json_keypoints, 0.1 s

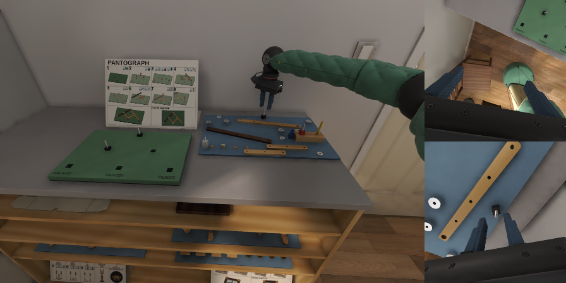R 977 -353 79, -1 0 -100, 83 56 -1, 31. L 548 542 485, 0 0 -100, 0 -100 0, 110. Base. Head -6 34. Camera 149 -8 465, 82 -9 -57, -11 -99 0
{"right": {"points": [977.3, -352.9, 198.9, 955.7, -367.8, 79.0, 997.6, -339.1, 78.7]}, "left": {"points": [548.5, 542.5, 605.1, 548.3, 477.4, 485.1, 548.2, 607.4, 485.0]}, "base": [0.0, 0.0, 0.000], "head": [-0.112, 0.594]}

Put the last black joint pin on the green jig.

{"right": {"points": [977.5, -352.0, 195.6, 955.8, -366.8, 75.7, 997.8, -338.1, 75.4]}, "left": {"points": [548.5, 542.7, 605.0, 548.3, 477.6, 485.0, 548.2, 607.6, 484.9]}, "base": [0.0, 0.1, 0.000]}
